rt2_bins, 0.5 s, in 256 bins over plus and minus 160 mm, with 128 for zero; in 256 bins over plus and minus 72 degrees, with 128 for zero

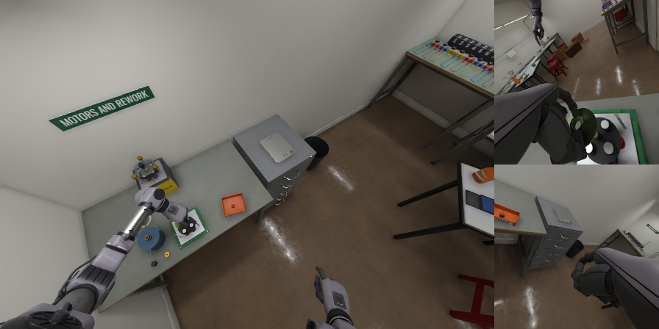R 231 -251 246, 0 -1 -100, 100 0 0, 0, tips 32 78 94, 26 110 121, 5 41 64, -11 37 59, -27 36 54. L 301 385 131, 0 0 -100, 8 100 0, 12, tips 15 -27 108, 22 -63 109, 5 -45 62, -12 -43 56, -28 -40 50. Base. Camera 223 21 1019, 47 15 -87, 31 -95 0

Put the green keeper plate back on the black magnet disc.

0 128 128 128 128 128 128 255 128 128 128 128 128 128 128 128 128 128 128 128 128 128 128 127 129 95 129 127 128 255 128 128 128 128 128 128 128 128 128 128 128 128 128 128 128 128 128 128
